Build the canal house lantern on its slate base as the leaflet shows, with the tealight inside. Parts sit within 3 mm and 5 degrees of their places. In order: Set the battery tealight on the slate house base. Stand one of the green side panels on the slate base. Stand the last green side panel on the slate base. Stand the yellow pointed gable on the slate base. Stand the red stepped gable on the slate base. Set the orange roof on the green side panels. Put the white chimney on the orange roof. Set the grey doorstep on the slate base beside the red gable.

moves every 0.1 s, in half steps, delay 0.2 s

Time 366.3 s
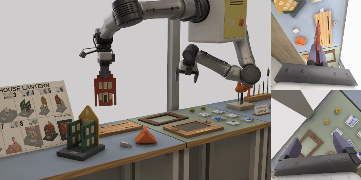C511 R571595802493588547600508500094e649582760 L465572698500600500482500598006e495501628

Re498500501 L464456409498526501500e556498461
L463460407498528501500
L463464407500528500500
L462476405500530500500
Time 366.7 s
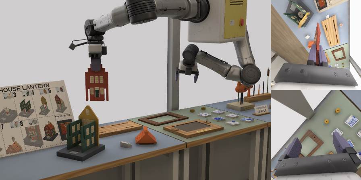C511 R571595802493588547600508500094e649582760 L458562678500600500501500600006e508498618

L460492404498532501500
L459518408498532501500
L462542416501530502500
L466558429501528502500
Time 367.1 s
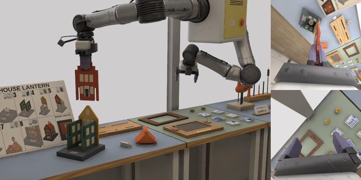C511 R571595802493588547600508500094e649582760 L449559657500600500524500597006e516498613

L473566442498526501500e486508509
L480560461498520501500
L487544475498512501500
L493524487498506501500
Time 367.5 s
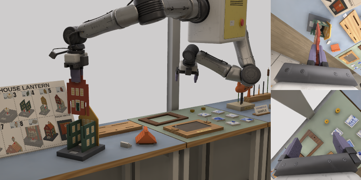C511 R571595802493588547600508500094e649583760 L443571642500600500543500590006e515498614

hold
hold
hold
L499510503
L495520504
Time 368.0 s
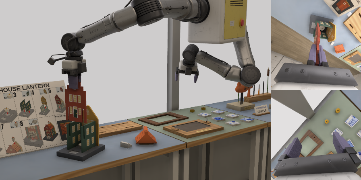C511 R571595802493588547600508500094e648583760 L442576640500600499546501589006e513499615

L495528504
L498532501
L500544500
L500554500
